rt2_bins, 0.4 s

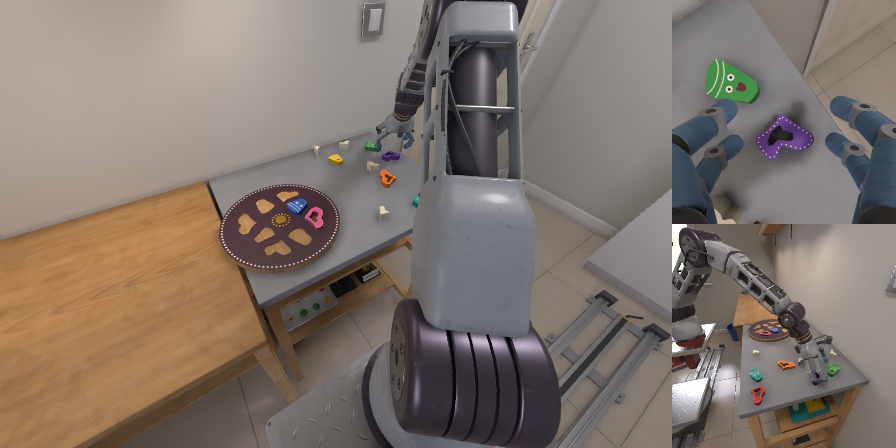R 937 -478 64, 42 -27 -87, -55 -84 0, 79, tips 18 -47 147, 18 47 147, -18 47 147, -18 -47 147. Camera 303 149 517, 60 -36 -72, -51 -86 0

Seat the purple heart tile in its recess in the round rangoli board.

0 127 128 117 128 128 130 95 128 128 128 128 128 128 128 128 128 128 128 128
